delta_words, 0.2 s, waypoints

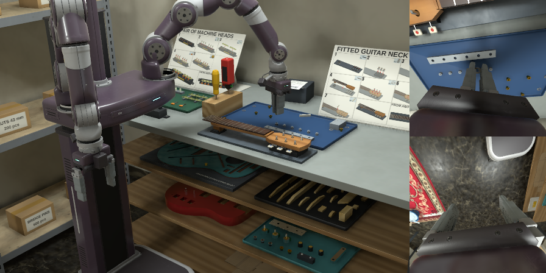R -336 681 1282, 0 100 0, 63 0 77, 94. L 246 676 1841, 1 100 0, -52 0 85, 14. Base. Camera 767, -2 39 92, 100 5 0

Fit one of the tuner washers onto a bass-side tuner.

R right 0 L left 2 up 12 near 59 cw 18 close 5 B500500500
